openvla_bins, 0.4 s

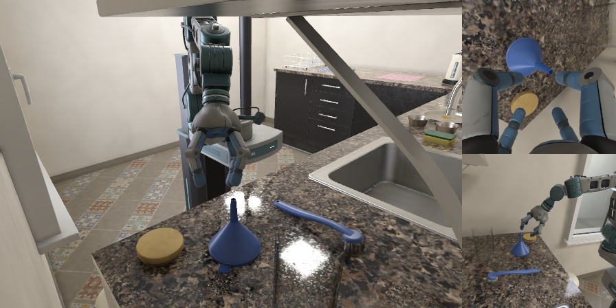R -31 52 620, 1 99 -13, -62 -10 -78, 75, tips 0 -47 157, 49 0 158, 0 47 158, -48 0 158. Camera 450, -3 -91 -40

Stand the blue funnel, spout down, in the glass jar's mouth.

146 125 128 115 79 121 95 128 133 128 123 128 128 128 124 128 133 128 128
